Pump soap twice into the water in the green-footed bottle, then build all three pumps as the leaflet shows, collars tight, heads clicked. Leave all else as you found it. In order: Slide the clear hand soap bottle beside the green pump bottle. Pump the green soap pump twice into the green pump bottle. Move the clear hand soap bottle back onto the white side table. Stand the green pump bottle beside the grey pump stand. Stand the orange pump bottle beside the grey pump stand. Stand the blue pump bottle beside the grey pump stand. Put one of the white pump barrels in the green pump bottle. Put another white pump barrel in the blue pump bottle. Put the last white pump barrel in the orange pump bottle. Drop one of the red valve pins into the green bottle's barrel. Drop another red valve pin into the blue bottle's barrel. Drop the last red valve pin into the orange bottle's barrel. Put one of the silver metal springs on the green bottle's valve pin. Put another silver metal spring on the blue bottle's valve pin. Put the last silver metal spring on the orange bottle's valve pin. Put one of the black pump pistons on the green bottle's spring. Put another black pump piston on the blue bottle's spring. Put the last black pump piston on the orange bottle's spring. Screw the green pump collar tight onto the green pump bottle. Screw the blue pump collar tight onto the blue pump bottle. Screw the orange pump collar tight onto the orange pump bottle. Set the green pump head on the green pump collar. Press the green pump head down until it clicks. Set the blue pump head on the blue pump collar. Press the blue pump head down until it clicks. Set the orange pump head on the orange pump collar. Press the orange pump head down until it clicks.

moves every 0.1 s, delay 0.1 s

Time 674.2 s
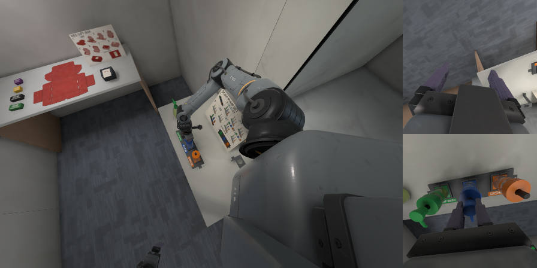C566 R474727343500600500543500410028e522605367 L448693186500600500518500598094e535650165 E420566

hold
R501502500
hold
hold
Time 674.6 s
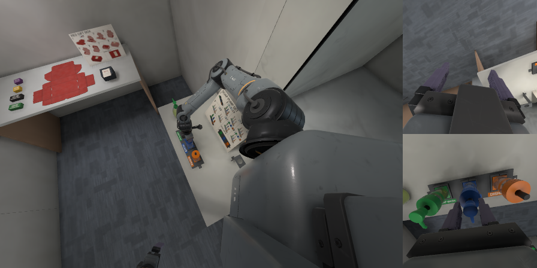C566 R474727343500600500543500410044e522605367 L448693186500600500518500598094e535650165 E420566

hold
hold
hold
hold
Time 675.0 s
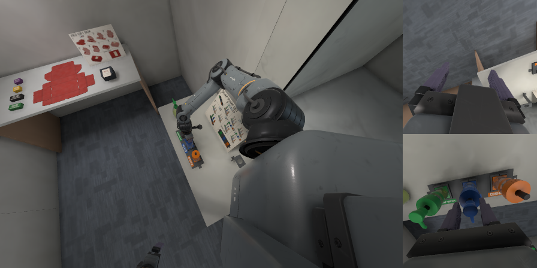C566 R474727343501600500543500410044e522605367 L448693186500600500518500598094e535650165 E420566

hold
hold
hold
R500492500
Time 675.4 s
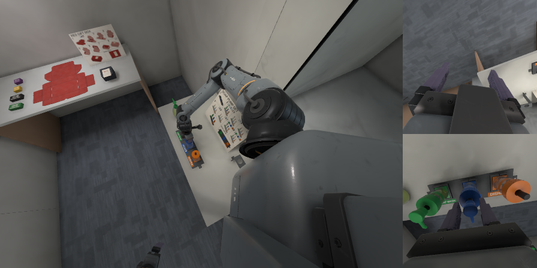C566 R474727343501600500543500410044e522605367 L448693186500600500518500598094e535650165 E420566

R500484500
R500483501
R500487500
R499493499
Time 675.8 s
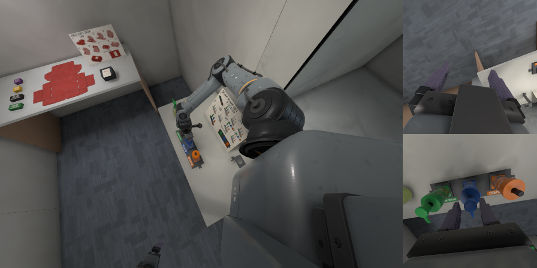C566 R474721343501600500543500410044e524601369 L448693186500600500518500598094e535650165 E420566

hold
R500500500499500500500
R500500500499500500492
hold
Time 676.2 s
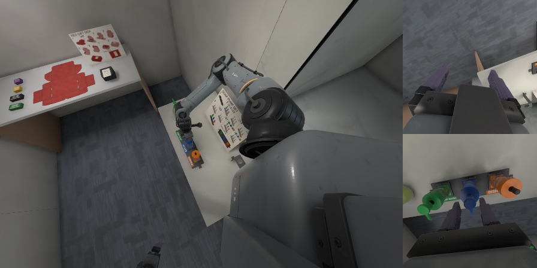C566 R474720343501600500543499410044e524601369 L448693186500600500518500598094e535650165 E420566

R500500499500500500492
hold
hold
R500500501500500500492
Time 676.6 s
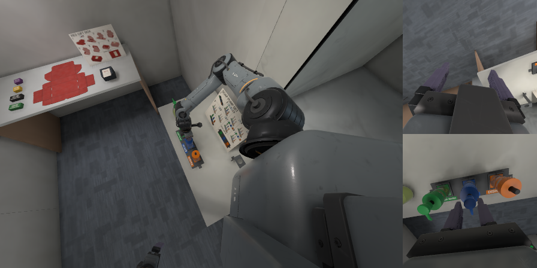C566 R474720343501600500543499410036e524601369 L448693186500600500518500598094e535650165 E420566

hold
R500500500500500500492
R500500499500500500492
hold
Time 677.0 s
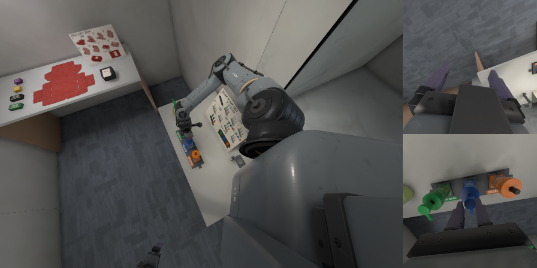C566 R474720343501600500543499410028e524601369 L448693186500600500518500598094e535650165 E420566

hold
R500500500500500500492
R500500500500500500492
hold
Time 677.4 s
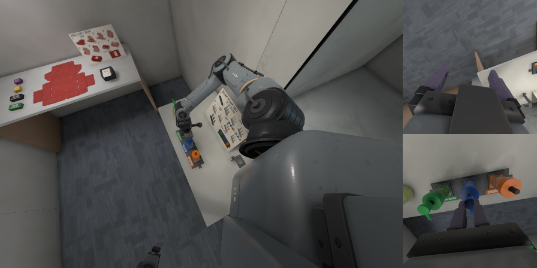C566 R474720343501600500543499410014e524601369 L448693186500600500518500598094e535650165 E420566

R500500500500500500494
hold
R500500500500500500497
hold
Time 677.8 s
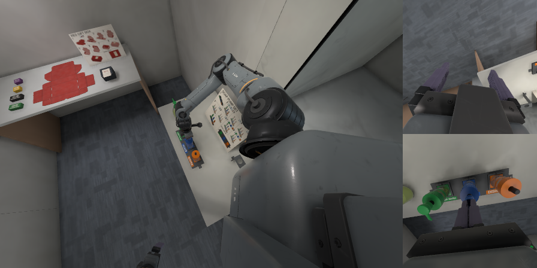C566 R474720343501600500543499410007e524601369 L448693186500600500518500598094e535650165 E420566

R500501501
R500504500
R501507499
R501507499
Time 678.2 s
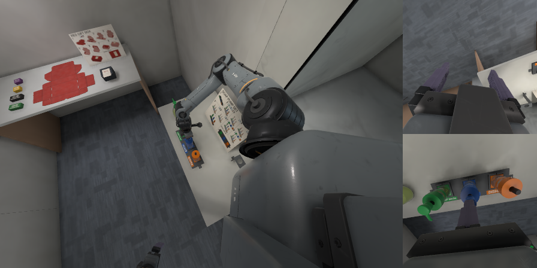C566 R474720343501600500543499410000e524601369 L448693186500600500518500598094e535650165 E420566

R501508499
R502511498
R504514497
R504514497
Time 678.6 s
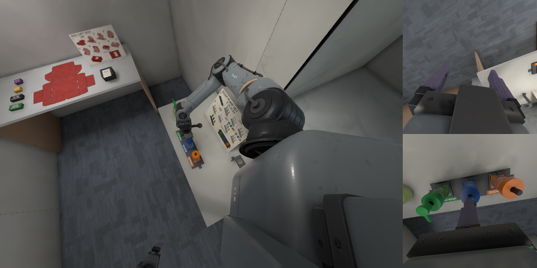C566 R474722343500600500543500410000e524602368 L448693186500600500518500598094e535650165 E420566

R505514497500500500500e496504498
R505516497
R505518496
R506518496
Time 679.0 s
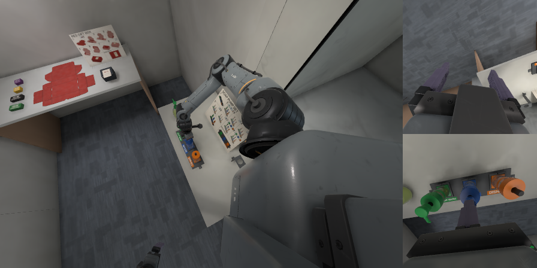C566 R474722343500600500543500410000e523602368 L448693187500600500518500598094e535650165 E420566

hold
hold
hold
R505514497
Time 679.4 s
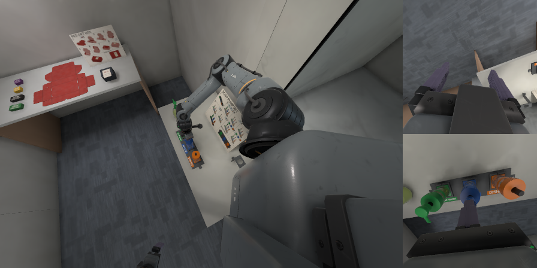C566 R474722343500600500543500410000e523602368 L448693187500600500518500598094e535650165 E420566

R503510497
R502506498
R501503499
R501502499
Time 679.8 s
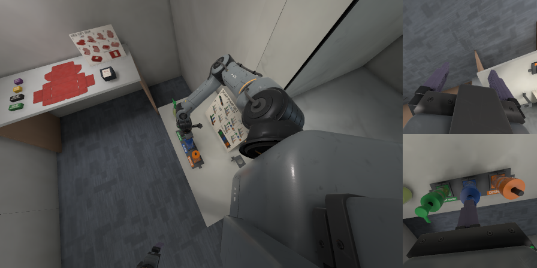C566 R474722343500600500543500410000e523602369 L448693186500600500518500598094e535650165 E420566

hold
hold
hold
hold
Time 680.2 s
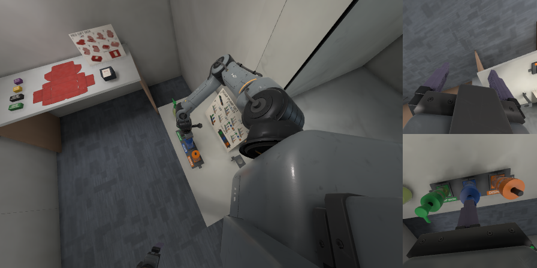C566 R474722343500600500543500410000e523602369 L448693186500600500518500598094e535650165 E420566

hold
hold
hold
hold
